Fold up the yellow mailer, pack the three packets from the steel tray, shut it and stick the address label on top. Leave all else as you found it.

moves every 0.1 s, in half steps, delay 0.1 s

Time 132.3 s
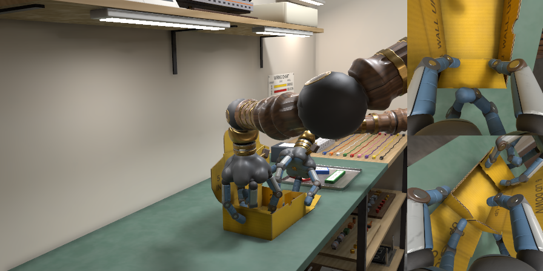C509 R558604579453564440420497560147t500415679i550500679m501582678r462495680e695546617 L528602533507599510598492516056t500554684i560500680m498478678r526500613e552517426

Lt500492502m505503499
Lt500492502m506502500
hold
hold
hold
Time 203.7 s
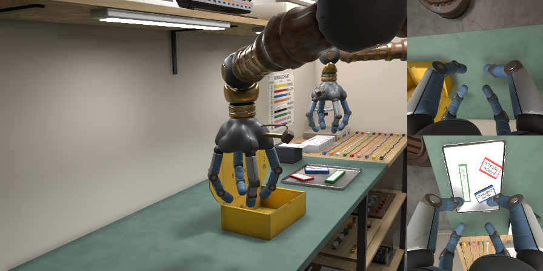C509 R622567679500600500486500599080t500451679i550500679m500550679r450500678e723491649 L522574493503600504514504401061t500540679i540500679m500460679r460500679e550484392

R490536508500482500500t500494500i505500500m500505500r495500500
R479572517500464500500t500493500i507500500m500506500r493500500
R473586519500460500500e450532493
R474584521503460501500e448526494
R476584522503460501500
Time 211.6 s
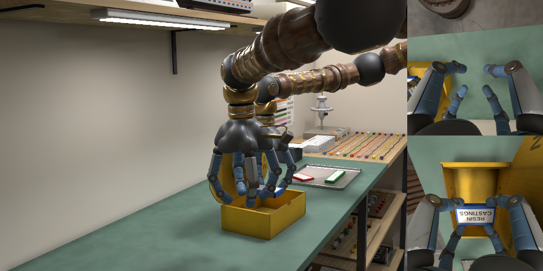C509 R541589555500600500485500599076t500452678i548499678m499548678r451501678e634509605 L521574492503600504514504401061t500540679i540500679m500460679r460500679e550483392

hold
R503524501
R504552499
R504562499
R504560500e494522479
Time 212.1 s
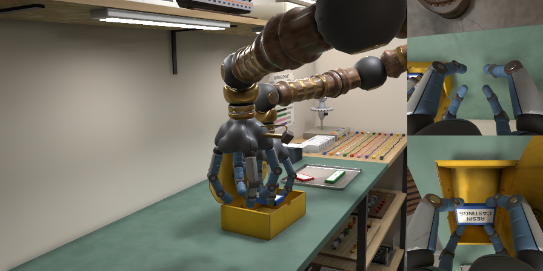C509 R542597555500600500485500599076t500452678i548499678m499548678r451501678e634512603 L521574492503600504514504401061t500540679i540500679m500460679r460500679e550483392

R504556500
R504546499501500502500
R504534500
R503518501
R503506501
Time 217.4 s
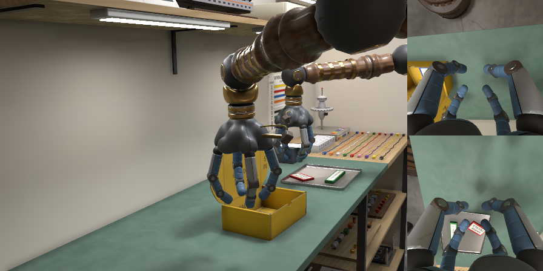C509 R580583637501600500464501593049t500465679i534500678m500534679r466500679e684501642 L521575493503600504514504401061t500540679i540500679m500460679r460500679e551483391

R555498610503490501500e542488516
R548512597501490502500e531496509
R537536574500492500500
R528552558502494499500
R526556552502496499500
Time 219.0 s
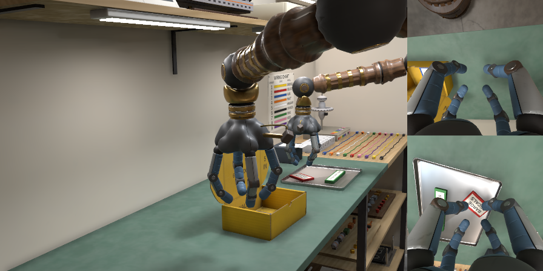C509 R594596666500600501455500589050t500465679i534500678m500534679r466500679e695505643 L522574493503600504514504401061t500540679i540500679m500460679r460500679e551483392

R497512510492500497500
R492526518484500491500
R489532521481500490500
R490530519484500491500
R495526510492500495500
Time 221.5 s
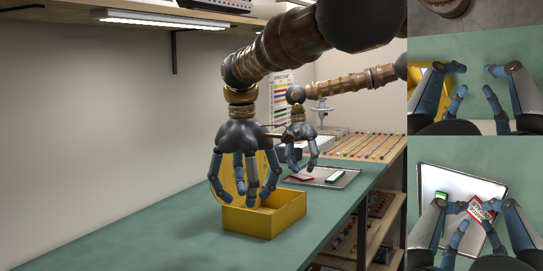C509 R594603666507599487455515588052t500465679i534500678m500537680r466500679e685508640 L522574493503600504514504401061t500540679i540500679m500460679r460500679e551484392

hold
R503492497503504501500
R506486493506506504500e514492508
R506484493508508503500
R506484493508508503500
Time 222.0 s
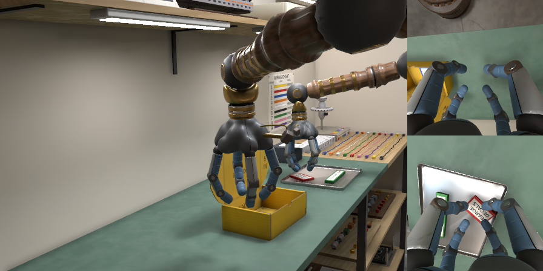C509 R594601665505599490459511590051t500465679i534500678m500535679r466500679e688507641 L522574493503600504514504401061t500540679i540500679m500460679r460500679e551483391

R505486492506506504500
R505486492506506504500
R504486494508508503500
R504486494508508503500
R504486494508506503500
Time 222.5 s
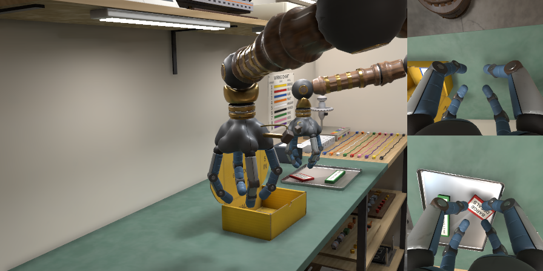C509 R595598664501600497465503594051t500465679i534500678m500535679r466500679e695506643 L522574493503600504514504401061t500540679i540500679m500460679r460500679e551483392

R503486492506506504500
hold
R504496499502502499500
hold
R501500497500500500500
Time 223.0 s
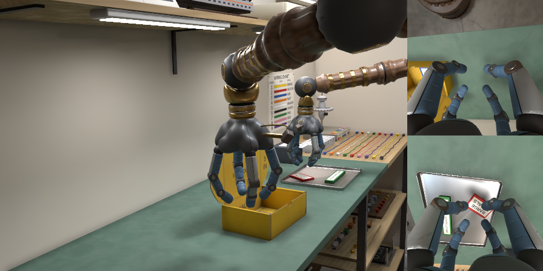C509 R595596663500600501468499595051t500465679i534500678m500535679r466500679e697506643 L522574493503600504514504401061t500540679i540500679m500460679r460500679e551483392

hold
hold
R504498500
hold
hold
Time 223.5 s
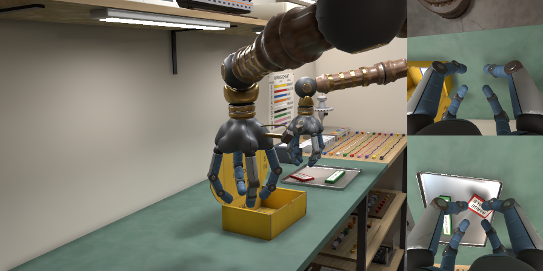C509 R596596663500600500468500595050t500465679i534500678m500535679r466500679e697506643 L522574493503600504514504401061t500540679i540500679m500460679r460500679e551483392

R502498499
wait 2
Rt500490499i507500500m500506499r493500500
hold
Rt500489500i507500500r493500500
Rt500486501m500507500
Rt500488500m500508500
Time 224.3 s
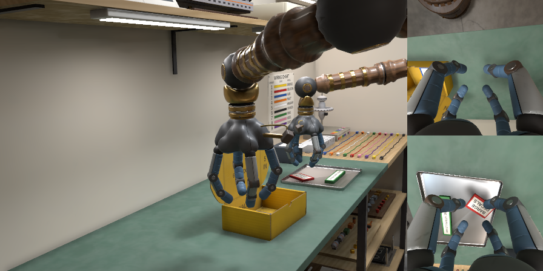C509 R596596663500600500468500595068t500453678i541500679m500541678r459500679e697506643 L522574493503600504514504401061t500540679i540500679m500460679r460500679e551483392

Rt500492500m500508500
Rm500509500
Rm500509500
Rm500508500
hold
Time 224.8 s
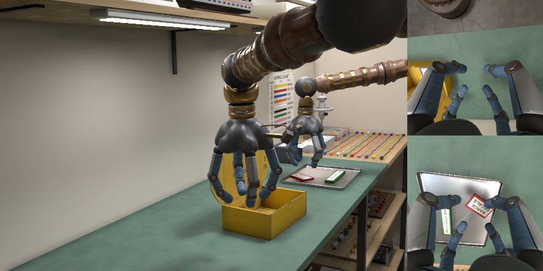C509 R596596663500600500468500595091t500443679i543500679m500554678r458500679e697506643 L522574493503600504514504401061t500540679i540500679m500460679r460500679e551483392

hold
Rt500497500i508500500r506500501
hold
Ri508500500r506500500
Rr507500499
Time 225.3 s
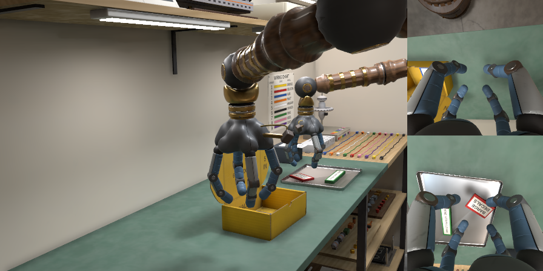C509 R596596663500600500468500595097t500441679i549500679m500557678r462500680e697506643 L522574493503600504514504401061t500540679i540500679m500460679r460500679e551483392

hold
hold
Rr501500500
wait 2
R503524518500510500500
R503548535500520500500e472518487
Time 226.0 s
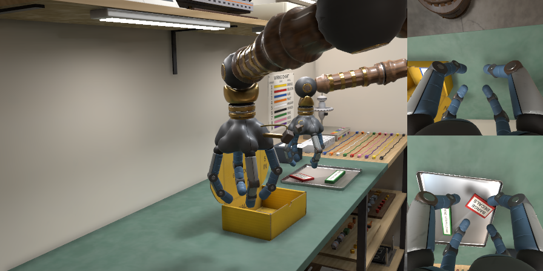C509 R596597664500600500469500595097t500440679i552500679m500557678r468500679e696507643 L522574493503600504514504401061t500540679i540500679m500460679r460500679e551483392

R502548527500514500500
R502536510
R504530499
R503524497
R501518497
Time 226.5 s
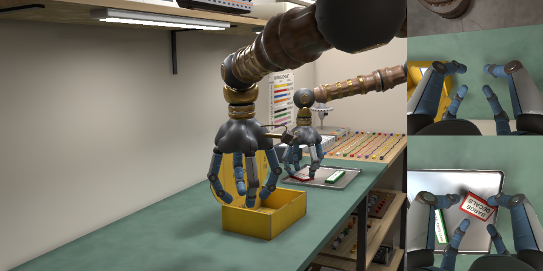C509 R596609668500600500477500597097t500440679i552500679m500557678r468500679e693511640 L522574493503600504514504401061t500540679i540500679m500460679r460500679e551483392

R502514499
hold
hold
Rt500502500i498500500m500498500r502500500
Rt500505500i496500500m500496500r505500500
hold
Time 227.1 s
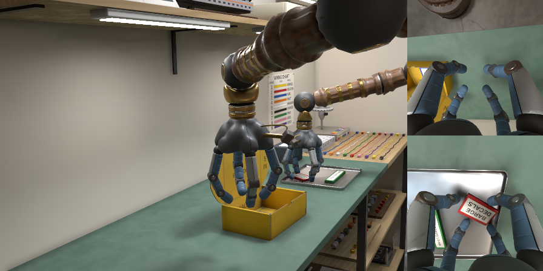C509 R596611668500600500477500597094t500442679i551500678m500556678r469500679e693512640 L522574493503600504514504401061t500540679i540500679m500460679r460500679e551483392

Rt500505500i496500500m500496500r505500500
R501502497t500505500i496500500m500496500r504500500
Rm500496500r504500500
Rt500504500i500500501m500496500r501500500
Rt500503499i496500499m500496499r504500498
Rt500508498i487500496m500488497r512500494
Rt500514495i479500492m500479493r520500489
Rt500515495i479500492m500478493r521500489
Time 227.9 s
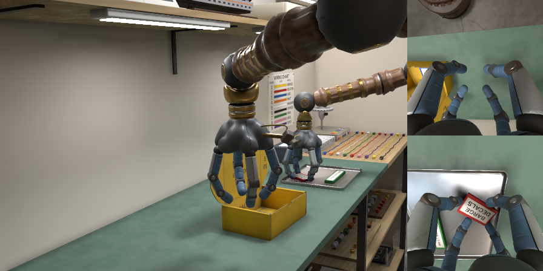C509 R596611668500600500477500597080t500450678i545500678m500550678r476500678e693512640 L522574493503600504514504401061t500540679i540500679m500460679r460500679e551483392

hold
Rr519500490
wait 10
R504498499
R504494499
R502490499
R502486499
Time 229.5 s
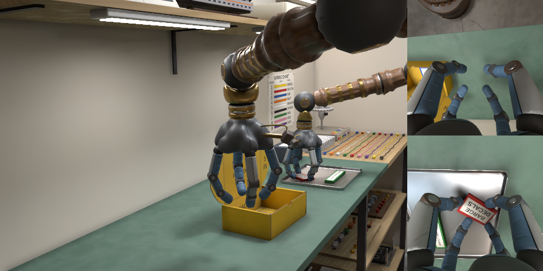C509 R596610668500600500476500597066t500456676i540500676m500542676r480499676e693512640 L522574493503600504514504401061t500540679i540500679m500460679r460500679e551483392

R501482497t500506498i487500495m500490496r514501492
R502468499t500507498i486499495m501489496r515501491e495480508
R502448499i485499495
R502434499
R501454497t500508497
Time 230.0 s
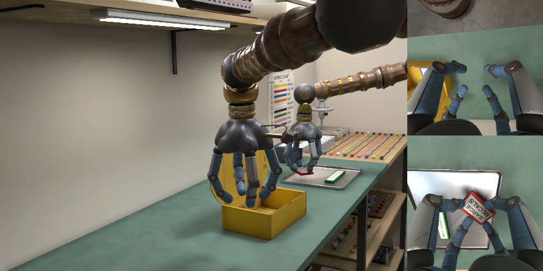C509 R596599668500600501477499597066t500456677i540500677m500541676r480499676e696507643 L522574493503600504514504401061t500540679i540500679m500460679r460500679e551483391

hold
R502500499
R502500499
R498490490
R478444448500502500500e484478504
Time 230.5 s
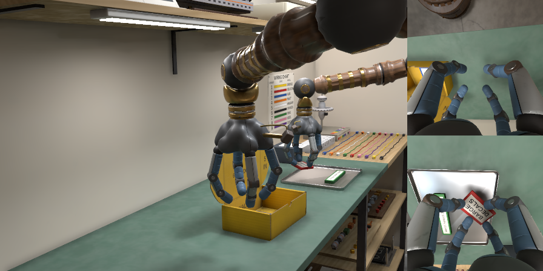C509 R595597668500600500477500597066t500456677i540500677m500541676r480499676e696506643 L522574493503600504514504401061t500540679i540500679m500460679r460500679e551484392

R458402407500504500500e471462507
R448426387e454476498
R446474381500502500500e444500487
R447496383500504500500e439510480
R451498384e438512477
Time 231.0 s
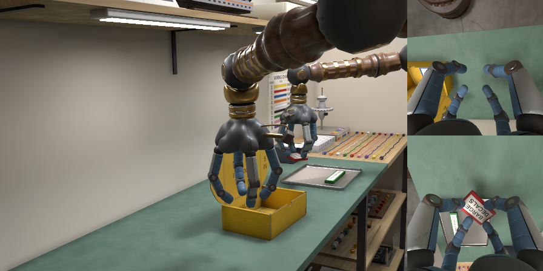C509 R582583639500600501480499598066t500456677i540500677m500541676r480499676e686502642 L522574492503600504514504401061t500540679i540500679m500460679r460500679e551484392

R470500370497502499500e451516478
R491500354498502501500e462524478
R510498342498502501500e471526479
R515496338498504501500e463524476
R494500355e440518467
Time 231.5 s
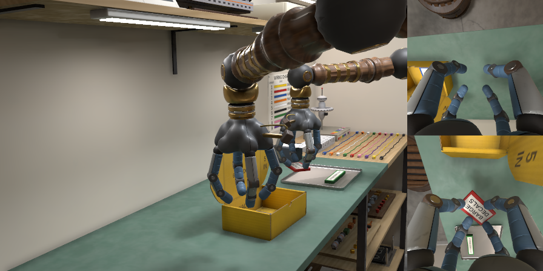C509 R579583598500600501483499598066t500456677i540500677m500541676r480499676e676507637 L522574493503600504514504401061t500540679i540500679m500460679r460500679e551483391

R467500375497502499500e418516454
R440500394497502499500e406510446
R425500404498502501500e399502438
R413498413500502500500e398496430
R407500420e399494421
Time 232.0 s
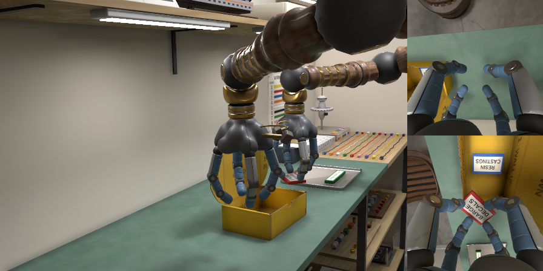C509 R561583569501600501485500599066t500456677i540500677m500541676r480499676e651508622 L521575493503600504514504401061t500540679i540500679m500460679r460500679e550483392

R401520425499502503500e404498410
R404536434e413502407
R441526463
R482508492
hold
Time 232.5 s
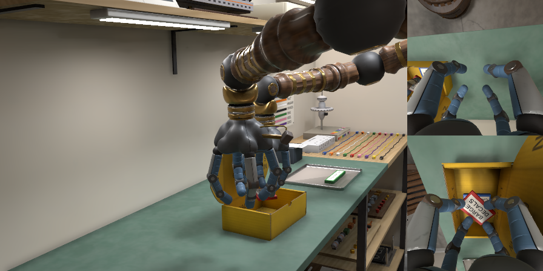C509 R542589554501600500486500599066t500456677i540500677m500541676r480499676e633508604 L521575492503600504514504401061t500540679i540500679m500460679r460500679e550483392

hold
hold
hold
hold
R500498500
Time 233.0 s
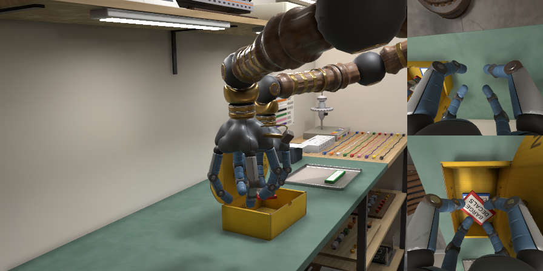C509 R542589555500600500486500599066t500456677i540500677m500541676r480499676e634508605 L521574492503600504514504401061t500540679i540500679m500460679r460500679e551483392

hold
hold
hold
hold
R504534500
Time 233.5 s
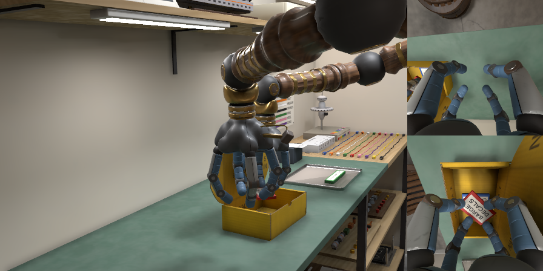C509 R542589555500600500486500599066t500456677i540500677m500541676r480499676e634508605 L522574493503600504514504401061t500540679i540500679m500460679r460500679e550483392

R506568498500498500500
R506570498e498530477
R503552501e498518484
R503534501
R504518500
